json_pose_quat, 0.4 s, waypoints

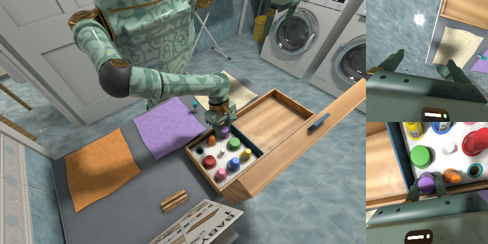R 542 1 852, 32 0 -95, 0 -100 0, 34. L 387 386 1072, 0 0 -100, 0 -100 0, 110. Base. Camera 771 -288 1422, -52 27 -81, 56 83 -8
{"right": {"position": [0.542, 0.001, 0.852], "rotation": [0.002, -0.987, 0.001, -0.160], "gripper": 0.034}, "left": {"position": [0.387, 0.386, 1.072], "rotation": [0.000, 1.000, 0.001, -0.001], "gripper": 0.110}, "base": [0.000, 0.000, 0.000]}

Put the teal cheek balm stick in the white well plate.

{"right": {"position": [0.542, 0.001, 0.853], "rotation": [0.000, -0.986, 0.000, -0.166], "gripper": 0.049}, "left": {"rotation": [0.000, 1.000, 0.000, 0.000]}}
